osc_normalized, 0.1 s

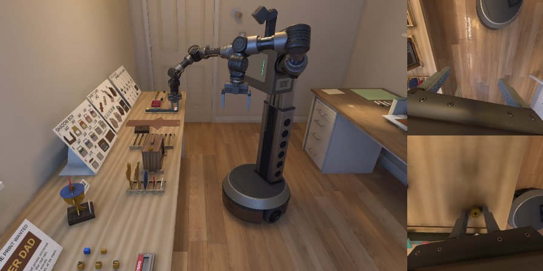R 482 -565 17, 0 0 -100, -99 17 0, 34. L 485 321 339, 0 1 -100, -78 63 0, 110. Base. Camera 1150 1294 793, -40 -79 -47, -89 45 1

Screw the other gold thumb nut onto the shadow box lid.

[-0.002, 0.005, -0.003, 0.000, 0.000, 0.000, 0.38, 0.000, 0.000, 0.000, 0.000, 0.000, 0.000, -1.00, 0.000, 0.000, 0.000]
